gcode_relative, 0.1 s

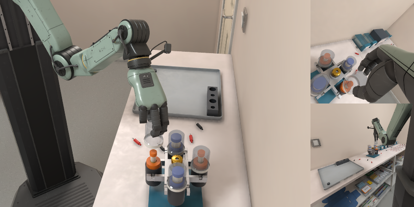R 683 174 270, -1 0 -100, 97 -26 -1, 43, tips 19 25 149, 31 86 150, 8 86 150, -13 52 67. Base. Camera 1317 -233 883, -68 44 -58, 54 84 0

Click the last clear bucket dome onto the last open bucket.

G91 G1 X3.2 Y-3.1 Z-2.5 A0.0 B0.0 C-0.3 S27.7
